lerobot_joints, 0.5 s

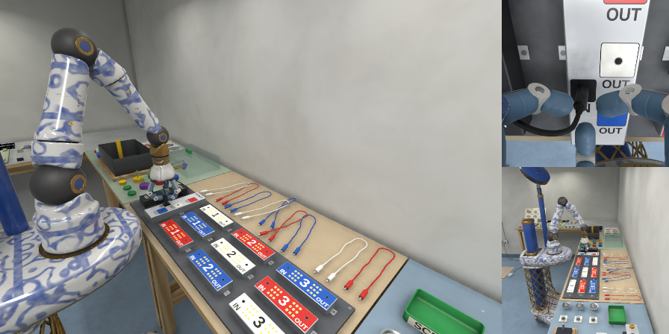R joints -43 18 -24 134 16 30 127, 361 119 66, 0 1 -100, -50 -86 -1, 22, tips 0 -20 133, 16 9 132, -16 9 132. Torso joints 570. Base. Camera 52 -718 538, 62 69 -37, 75 -66 1
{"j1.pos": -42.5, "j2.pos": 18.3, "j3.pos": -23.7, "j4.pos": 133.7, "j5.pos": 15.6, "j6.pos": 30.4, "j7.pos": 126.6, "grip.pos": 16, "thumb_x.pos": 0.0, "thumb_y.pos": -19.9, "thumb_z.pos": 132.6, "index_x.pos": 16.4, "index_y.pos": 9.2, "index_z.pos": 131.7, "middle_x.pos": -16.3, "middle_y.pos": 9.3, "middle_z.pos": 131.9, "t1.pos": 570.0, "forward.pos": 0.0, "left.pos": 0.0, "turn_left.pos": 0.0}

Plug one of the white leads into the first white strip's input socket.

{"j1.pos": -42.5, "j2.pos": 10.8, "j3.pos": -28.3, "j4.pos": 129.7, "j5.pos": 8.6, "j6.pos": 41.4, "j7.pos": 128.4, "grip.pos": 15, "thumb_x.pos": 0.0, "thumb_y.pos": -18.7, "thumb_z.pos": 132.9, "index_x.pos": 16.3, "index_y.pos": 9.5, "index_z.pos": 132.9, "middle_x.pos": -15.9, "middle_y.pos": 9.5, "middle_z.pos": 133.1, "t1.pos": 570.3, "forward.pos": 0.0, "left.pos": 0.0, "turn_left.pos": 0.0}
